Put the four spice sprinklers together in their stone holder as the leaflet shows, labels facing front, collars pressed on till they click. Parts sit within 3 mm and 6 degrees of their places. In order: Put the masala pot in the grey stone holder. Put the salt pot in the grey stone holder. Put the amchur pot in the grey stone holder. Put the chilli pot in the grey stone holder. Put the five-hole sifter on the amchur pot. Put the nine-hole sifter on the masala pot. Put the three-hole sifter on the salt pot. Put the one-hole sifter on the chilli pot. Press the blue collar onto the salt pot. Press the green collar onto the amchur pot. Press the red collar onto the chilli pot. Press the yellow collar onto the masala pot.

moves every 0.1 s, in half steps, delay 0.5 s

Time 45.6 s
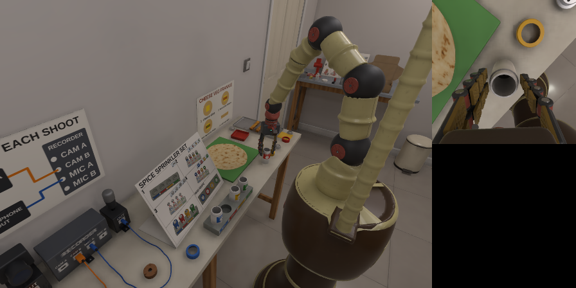C534 R573692521500600500600500509051e595533472

hold
hold
hold
hold
hold
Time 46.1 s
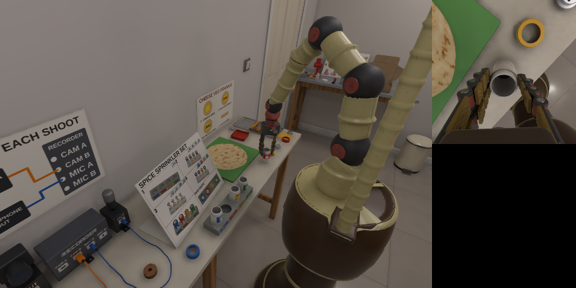C534 R573692521500600500600500509046e596533472

R501470497
R498442494
R486420475500496500500
R473420451500490500500
R455436427500482500500
R440456408499478498500
R432470396497476499500
R431472395498474501500
R433472393497470502500
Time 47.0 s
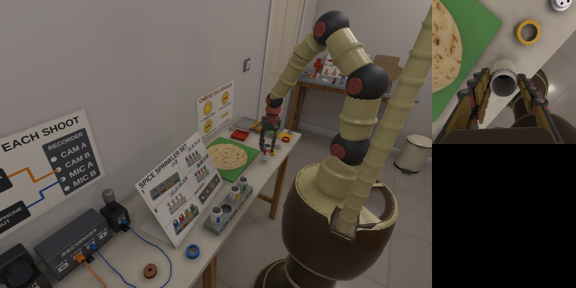C534 R572683520500600500599500510046e598527464

R434472392497468502500
R434472395497468502500
R434472395497468502500
R434472395497468502500
R433474393496468501500
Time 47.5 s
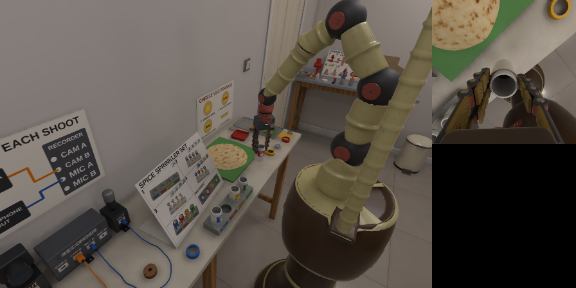C534 R557671496501600501596499530046e598519445

R434472395496470501500
R434472395497470502500
R435478397497472502500
R437486400497476502500
R441502407496480501500
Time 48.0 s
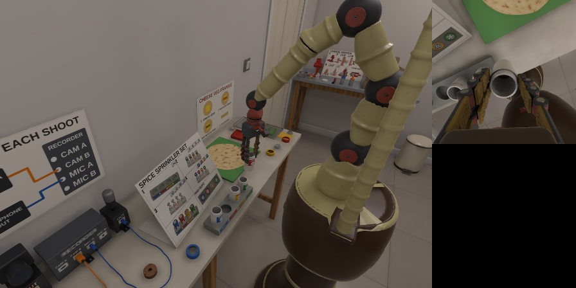C534 R539664469501600502583498556046e598516432

R448520417496482501500
R460544435497488502500
R473558455497494502500
R487554477
R497542492
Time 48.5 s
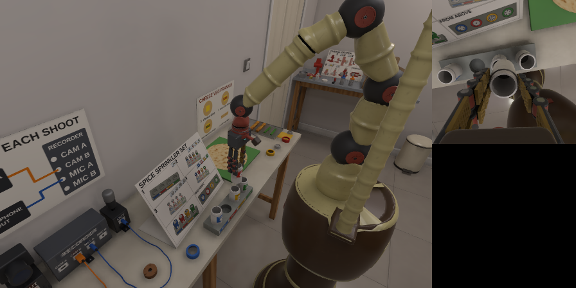C534 R522659441501600502566498575046e594515424

R502522496
R503506498
hold
hold
hold
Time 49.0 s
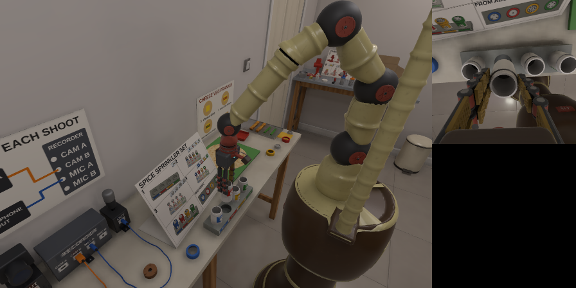C534 R512670426501600500559499581046e580521422

hold
R504496502
R504496502
hold
hold
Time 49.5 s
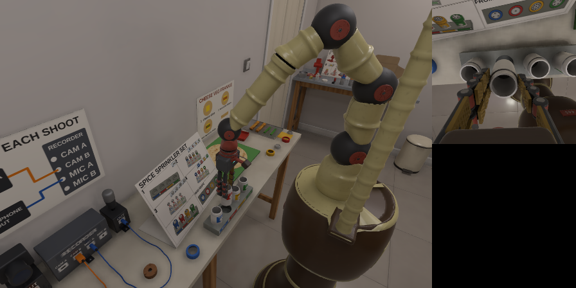C534 R512673426500600500559500581046e578522422

R504518502
R506536501501498502500
R506542501
R503532501
R504526499
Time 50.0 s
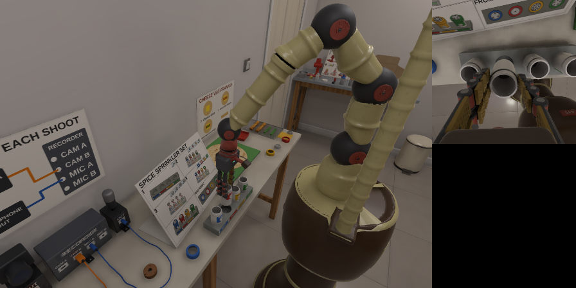C534 R512673426501600500559500581046e578522422

R504522499
R504522499
R503522501
R503524501
R503520501
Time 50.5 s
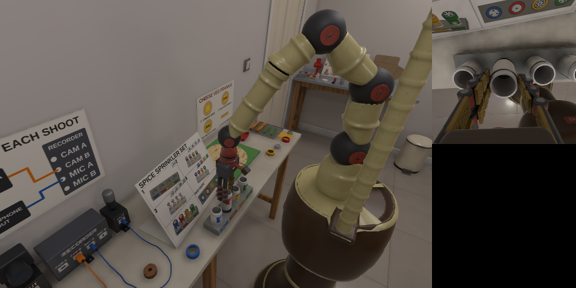C534 R512681426500600500558500581046e572526422

R503510501
hold
hold
R503500501500500500510
hold
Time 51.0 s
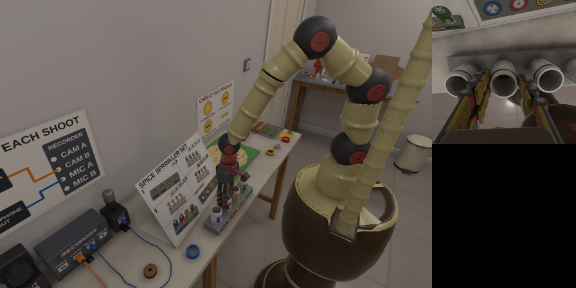C534 R512689426500600500558500581046e567530422

hold
hold
hold
hold
hold
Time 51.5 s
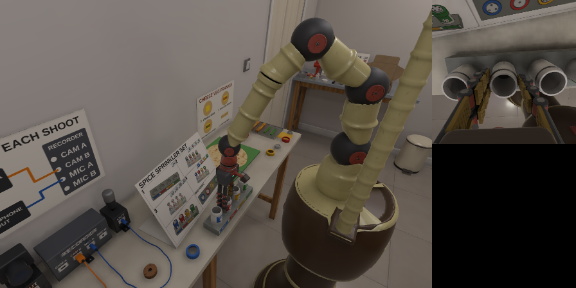C534 R512690426500600500558500581046e566530422

hold
R503470501
R504442502
R508420509
R520418520500500500510
R537440550
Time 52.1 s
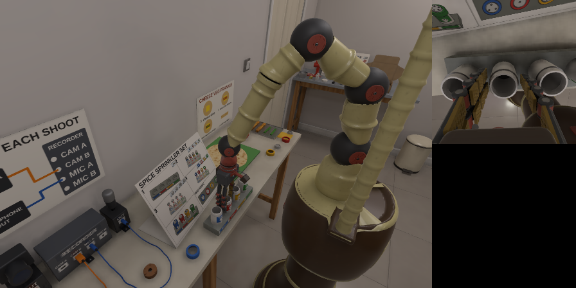C534 R512690426500600500558500581056e566530422

R555470581499500498500
R566496598
R570510603
R571518602e509500539
R573518600e507502541
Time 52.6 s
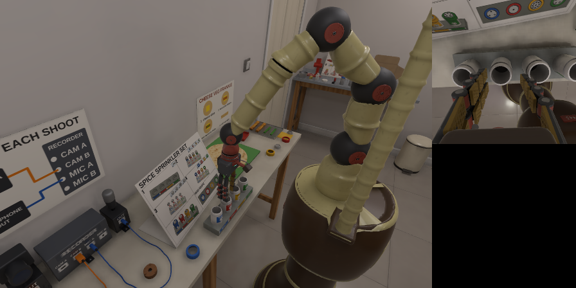C534 R514676428499600500558500582056e577523423

R574518602e507506543
R575520604e508510545
R575518604e508512549
R574518602e508514552
R574518602e507514555
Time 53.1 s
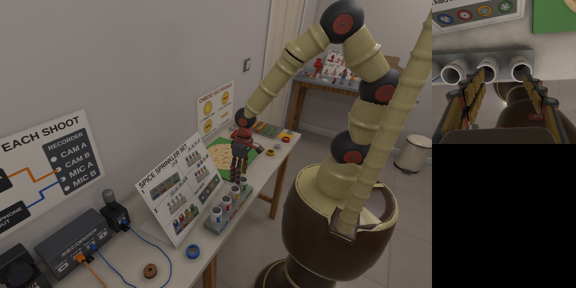C534 R529675452499600499558502582066e587520431

R574520602e507516558
R575518604e510520563
R574518602e511520564
R572518603
R574518602
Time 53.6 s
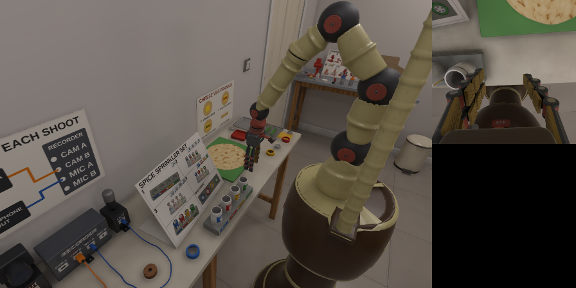C534 R548680479499600498558502582066e591522444

R574518602
R573518600
R573518600
R573518600
R571518602
